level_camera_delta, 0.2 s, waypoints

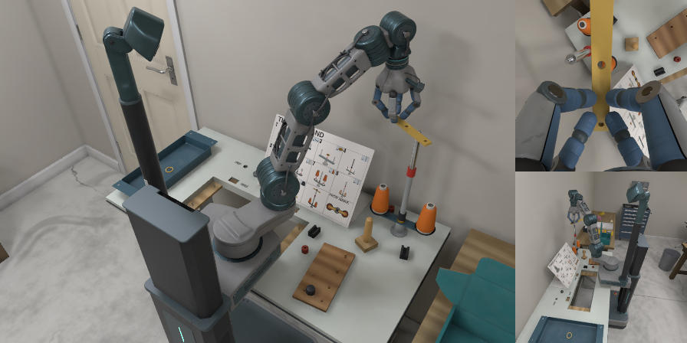R 353 720 1078, 12 99 1, -91 11 39, 22, tips 0 -20 157, 21 0 157, 0 20 157, -21 0 157. Base. Camera 1206, -4 65 76, 100 7 0

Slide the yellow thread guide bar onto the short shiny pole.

R514505502497464499485t500530481i458500468m500457467r542500468 B500500500
